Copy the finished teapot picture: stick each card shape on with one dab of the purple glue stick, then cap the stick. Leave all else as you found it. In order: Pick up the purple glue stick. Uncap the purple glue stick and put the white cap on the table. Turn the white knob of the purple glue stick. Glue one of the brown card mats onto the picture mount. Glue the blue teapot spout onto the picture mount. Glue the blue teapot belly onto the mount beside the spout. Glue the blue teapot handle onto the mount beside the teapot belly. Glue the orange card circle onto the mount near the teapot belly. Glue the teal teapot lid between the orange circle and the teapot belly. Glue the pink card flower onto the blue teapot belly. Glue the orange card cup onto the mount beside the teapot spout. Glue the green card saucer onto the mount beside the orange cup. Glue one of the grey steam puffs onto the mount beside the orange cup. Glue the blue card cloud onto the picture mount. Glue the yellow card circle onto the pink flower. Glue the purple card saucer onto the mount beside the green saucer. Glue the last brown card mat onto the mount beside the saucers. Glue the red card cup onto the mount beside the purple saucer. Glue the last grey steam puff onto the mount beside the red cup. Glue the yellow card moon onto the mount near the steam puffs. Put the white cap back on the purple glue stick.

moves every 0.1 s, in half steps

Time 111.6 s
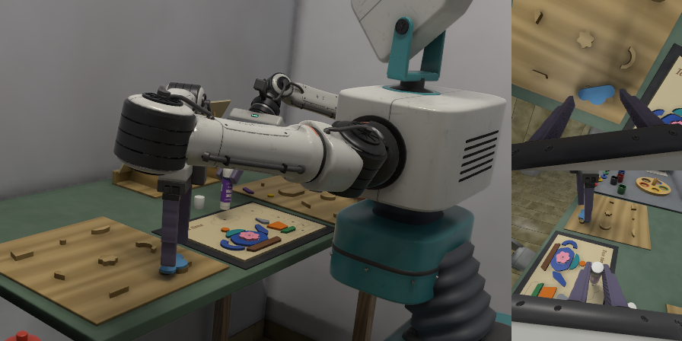C514 R491590578464568437413500549023e585561643 L473607509500600500509500600095e473538434

R500518500 L497512499500500500500
R502534499 L497524499
R502532499 L497524499
R500520500 L500518500
R498510501
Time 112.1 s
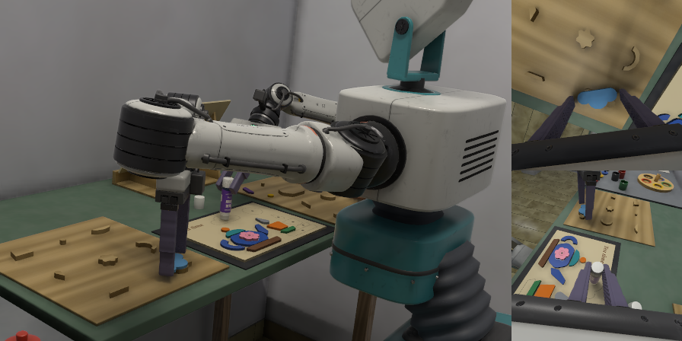C514 R491597578464568436413500549023e586564643 L473612508500600500509500600095e473539434

L500502500
R500504500
hold
L500500500500500500483
hold
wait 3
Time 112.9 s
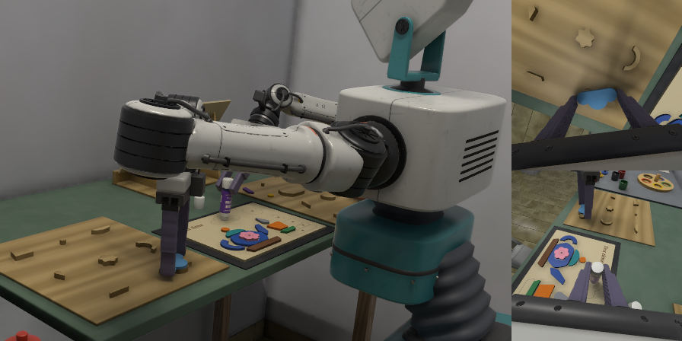C514 R491597578464568436413500549023e586564643 L473612508500600500509500600082e473540434

hold
R500502500 L500498500
R500492500 L500488500500500500494
R503480503 L501474502500504500500e503484501
R516462520 L503460514500532500500
R534454541 L506452530500562500500
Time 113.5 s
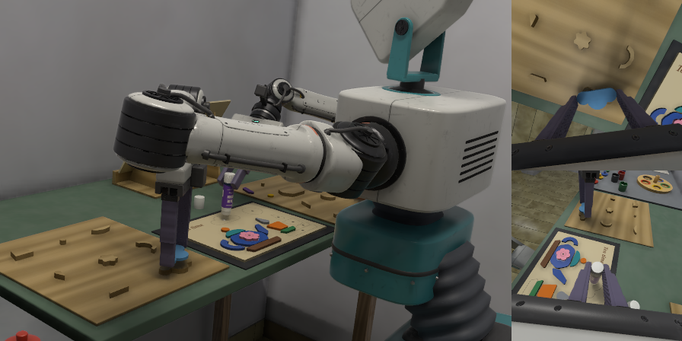C514 R493592580464569437413500549023e588562643 L473607509500600500519500598081e473537434

R552470560 L513464546500582500500
R562490571 L517482560500592500500
R563500575 L518494568500596500500e474476569
R559502570 L516500569500596500500e477478572
R544502552 L518502566502596499500e482486568
